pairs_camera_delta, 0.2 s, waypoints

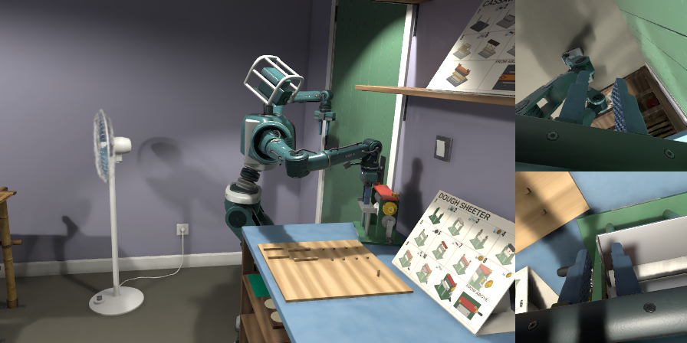R 420 111 1620, -4 97 23, 9 -23 97, 23. L 370 -217 2347, -4 97 23, 82 17 -54, 27. Base. Camera 630, 4 -97 -23

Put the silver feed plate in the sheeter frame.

R: position x=-17 y=-50 z=+10 grip=+27 | L: position x=+0 y=+0 z=+0
